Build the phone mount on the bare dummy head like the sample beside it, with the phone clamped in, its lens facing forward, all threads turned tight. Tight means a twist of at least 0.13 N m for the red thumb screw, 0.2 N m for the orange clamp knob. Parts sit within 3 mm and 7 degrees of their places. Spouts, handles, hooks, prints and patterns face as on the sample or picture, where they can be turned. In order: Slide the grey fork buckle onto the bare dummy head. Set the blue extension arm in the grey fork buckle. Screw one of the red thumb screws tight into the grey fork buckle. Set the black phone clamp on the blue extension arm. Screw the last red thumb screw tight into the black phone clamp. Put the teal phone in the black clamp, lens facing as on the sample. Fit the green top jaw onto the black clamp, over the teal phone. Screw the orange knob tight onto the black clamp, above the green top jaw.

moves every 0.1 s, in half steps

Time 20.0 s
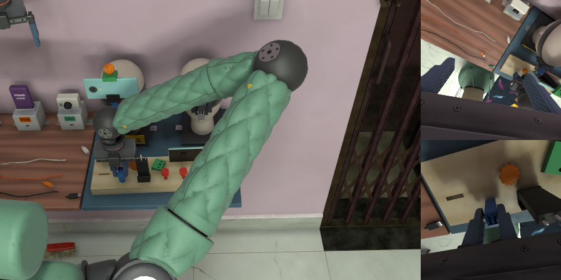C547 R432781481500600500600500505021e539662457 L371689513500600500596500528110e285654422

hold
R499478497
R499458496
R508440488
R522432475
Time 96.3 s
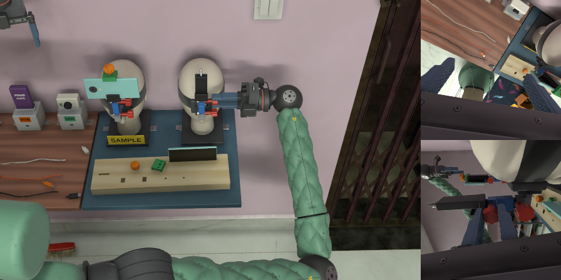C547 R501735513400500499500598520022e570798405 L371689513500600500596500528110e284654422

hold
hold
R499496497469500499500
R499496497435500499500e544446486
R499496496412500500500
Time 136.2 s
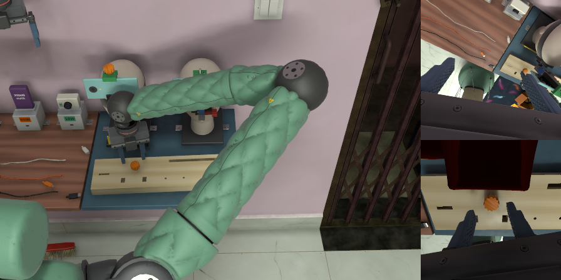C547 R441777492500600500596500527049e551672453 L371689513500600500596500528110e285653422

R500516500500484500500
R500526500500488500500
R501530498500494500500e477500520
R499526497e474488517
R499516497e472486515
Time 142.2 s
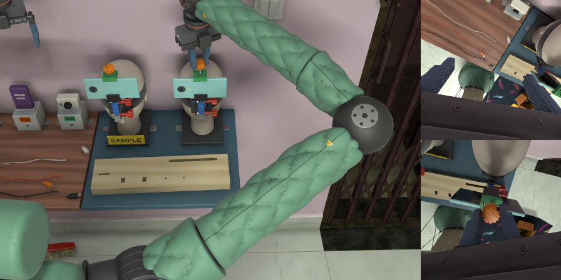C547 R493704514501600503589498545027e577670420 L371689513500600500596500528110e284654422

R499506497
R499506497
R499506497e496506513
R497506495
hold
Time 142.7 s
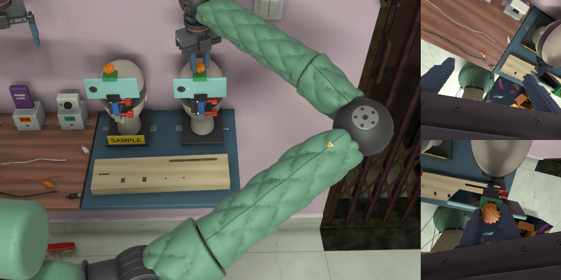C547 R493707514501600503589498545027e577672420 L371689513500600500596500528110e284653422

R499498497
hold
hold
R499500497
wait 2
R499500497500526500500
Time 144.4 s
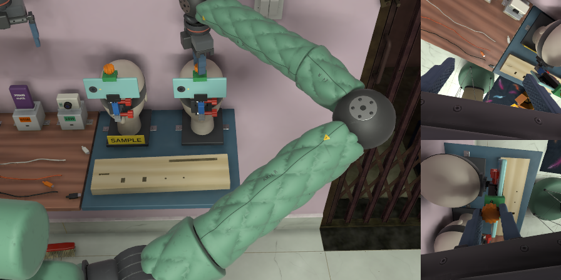C547 R493707514500600503523502403027e574661416 L371689513500600500596500528110e284653422

R499500496501614503500
R499500496501612503500
R499500496499610504500
R499500497499612504500
R497500497499612502500e471458499
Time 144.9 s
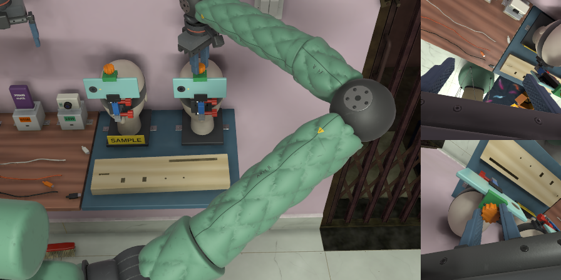C547 R493707514500600503427502432027e570651412 L371689513500600500596500528110e284653422

R497500495499610502500
R499500496501610504500
R499500496501612504500
R497500497501612504500
R497500497499610502500
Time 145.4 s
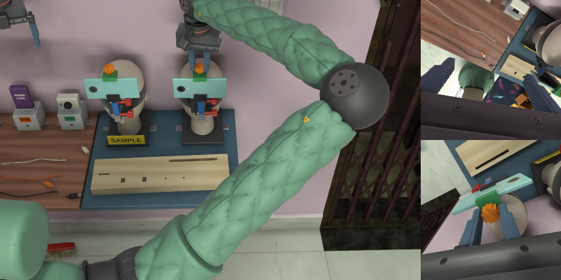C547 R493707514500600503404500529027e562637406 L371689513500600500596500528110e285653422

R497502497499610502500
R499500497501612504500
R499500497501610504500e439444500
R499500497501612504500
R499500497501610503500
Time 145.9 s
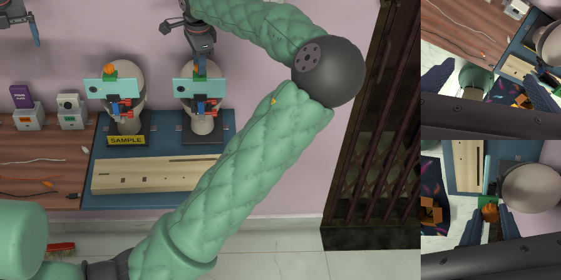C547 R493707514501600502477498597027e546620401 L371689513500600500596500528110e285653422

R499500497501608503500
R499500497501602503510e428458509
R499500497501564503509
R499500497500524500500
R501500498500504500500
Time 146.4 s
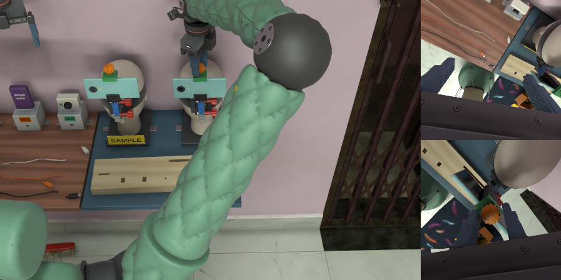C547 R493708514501600502544498590036e533610399 L371689513500600500596500528110e285653422

hold
R497494495
hold
hold
hold
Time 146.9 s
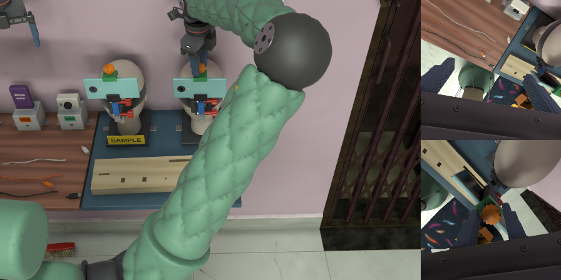C547 R493708514501600502544498590036e533609398 L371689513500600500596500528110e285653422

hold
hold
R499496496500474500500e560550529
R497496495501444498500e613594539
R503500497501418498500e603598545
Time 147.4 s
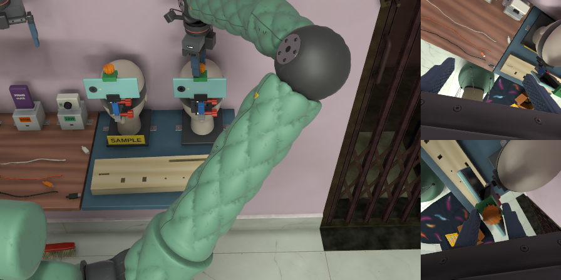C547 R492708513501600503526497597036e545619401 L371689513500600500596500528110e285653422

R501498498499396497500
R496496499499388497500
R493494496501388496500
R495494494501386496500e545570537
R499496496499384497500
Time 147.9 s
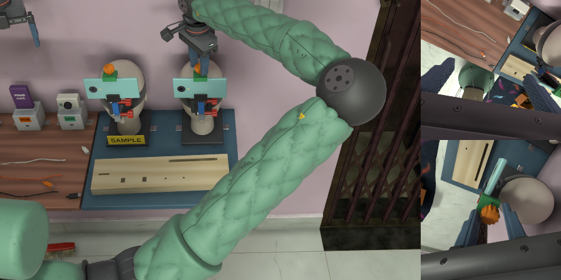C547 R492708514501600503438498579036e563639407 L371689513500600500596500528110e284653422

R503498499499384497500
R501498498499384497500
R497496497499392497500e509532526
R495494496501400498500
R495496494501400498500
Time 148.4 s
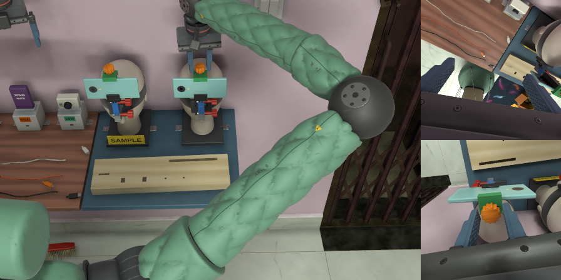C547 R493708514500600502403501476036e570651411 L371689513500600500596500528110e284654422

R499498496501392498500
R501496498499390497500
R501496498499388496500
R499496497501390496500
R497496497499390497500e504532526
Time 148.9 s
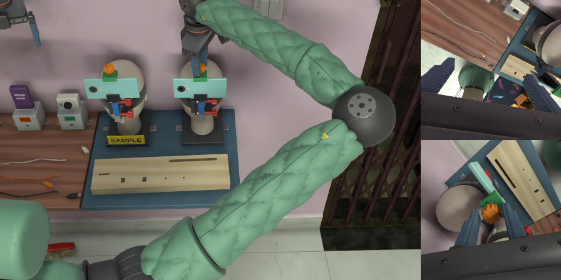C547 R493708514501600503471503404036e574660415 L371689513500600500596500528110e285654422

R497496495499390497500
R499498497499392497500
R499496497499392497500
R499496497501394498500
R499496497501392498500e500522519
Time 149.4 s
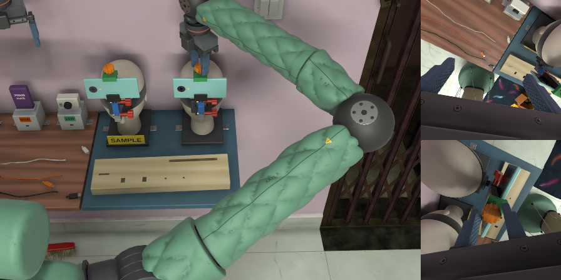C547 R493708514500600503567502426036e576667418 L371689513500600500596500528110e284654422

R499496496499390496500
R499496496499392496500
R497496497499392497500e496514520
R497496497499392497500
R499496497501408498500
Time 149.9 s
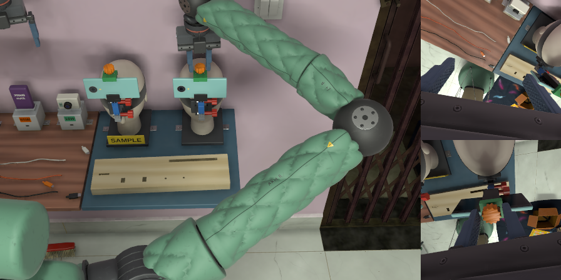C547 R493707514501600502599499511036e577673421 L371689513500600500596500528110e284653422

R499496497501430498464
R499498496501460498500
R499496496500484500500
hold
hold
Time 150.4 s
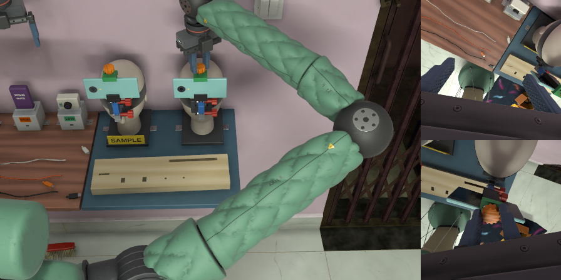C547 R493707514500600503585498553028e578674421 L371689513500600500596500528110e284653422

hold
R497496497500542500500e490494512
R497496497499584502500
R499496497499602502500
R499496496501608503500
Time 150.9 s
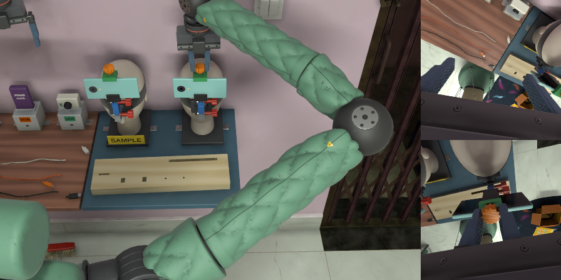C547 R493708514501600502600499495028e577672420 L371689513500600500596500528110e284654422

R499496496501610503500e491482503
R499496497501610503500
R499498497499610504500
R497496495501610504500e487478502
R497496495501608503500
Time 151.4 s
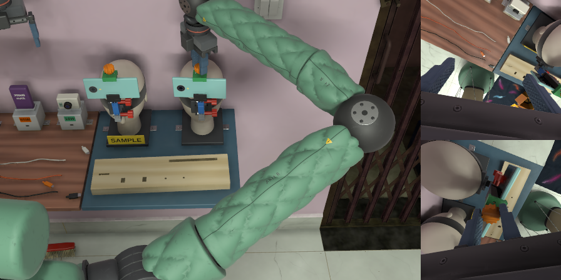C547 R493708514501600503545502411028e576667418 L371689513500600500596500528110e284653422

R499496497499608504500
R499496497499608504500e485472502
R497496495501610503500
R497496495501608503500
R497496495499610504500e481468500
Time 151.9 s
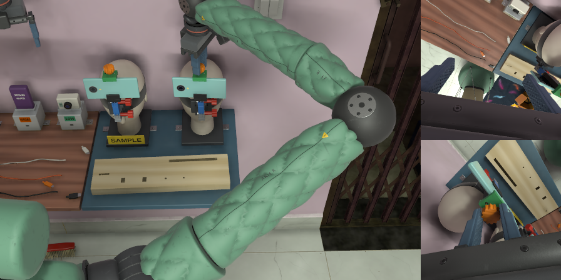C547 R493708514501600503456503410028e574659415 L371689513500600500596500528110e284653422

R499496497499610504500
R499496497499610504500
R497496495501612504500e475460499
R497496495501612503500
R499496497499610502500
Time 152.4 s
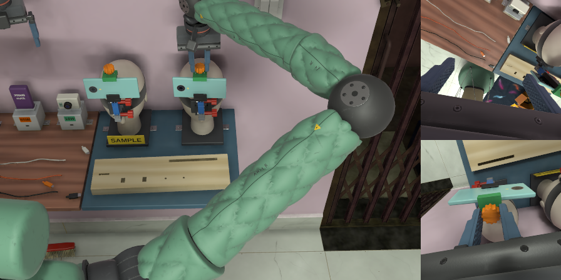C547 R493708514501600503400500503028e569649410 L371689513500600500596500528110e284653422

R499496497499608504500e465454500
R497496497501610504500
R499496496501608503500
R499496496501610503500
R497496497501610504500
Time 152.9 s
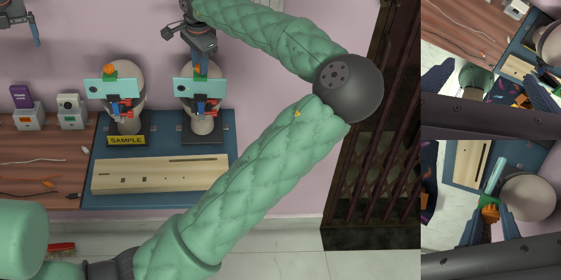C547 R493708514501600503444498583028e559633405 L371689513500600500596500528110e284653422

R497496497499608504500e441444503
R499496497499610502500
R499496497499612502500
R499496496501610503500
R499496496501610503500e419446506
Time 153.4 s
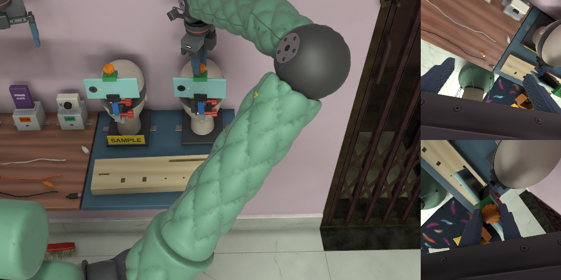C547 R493708514501600503552497586028e541615399 L371689513500600500596500528110e285653422

R499496496499602502510e438464512
R499496497499564502508
hold
hold
hold
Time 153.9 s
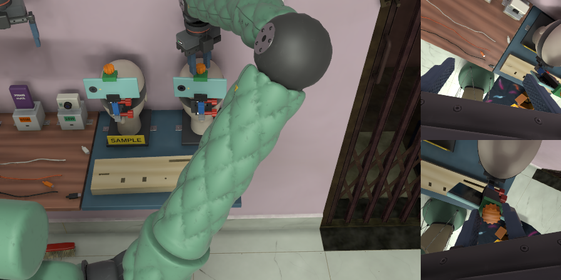C547 R493708514501600503580498559036e533609398 L371689513500600500596500528110e285653422

hold
hold
hold
R499496496500472500500e524524524
R499498496501440498500
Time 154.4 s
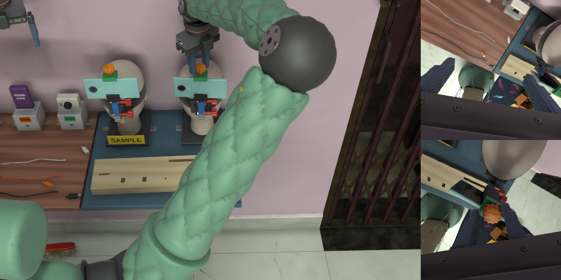C547 R492708514500600503571498571036e535611398 L371689513500600500596500528110e285653422

R501498496499412497500
R499496497499394497500e574570539
R499498497499388497500
R499498497501388496500
R497496497501384496500
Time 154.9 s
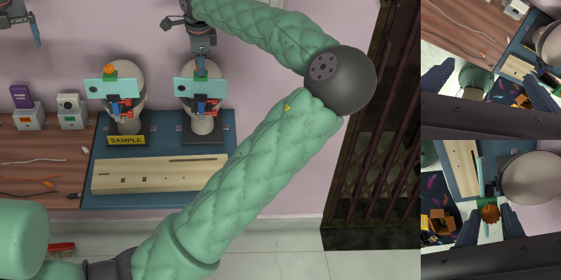C547 R493708514501600503478497597036e554628403 L371689513500600500596500528110e285653422

R495494496499384497500
R497496497499384497500e544572541
R499498497501386498500
R501498496501386498500
R499496496499386496500
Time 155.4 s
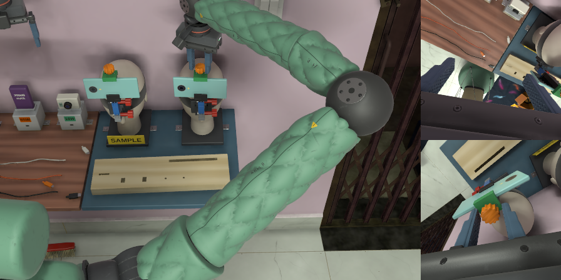C547 R493708514500600503403500524036e568646409 L371689513500600500596500528110e285654422

R497496497499386496500
R497496497501384498500e517548533
R499496497499386497500
R499496497499390497500
R497498497499390497500e506536527
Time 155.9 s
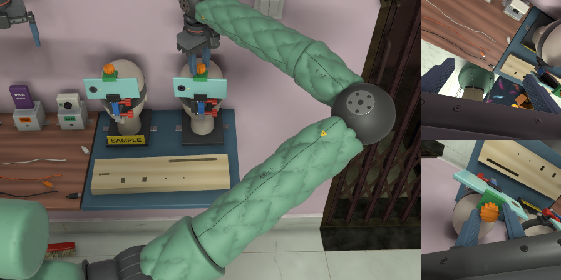C547 R493708514500600502433502426036e573657414 L371689513500600500596500528110e284653422

R499498496501392498500
R499496496501392498500
R499494496499390497500
R497496497499390497500e499522525
R497498497499390497500
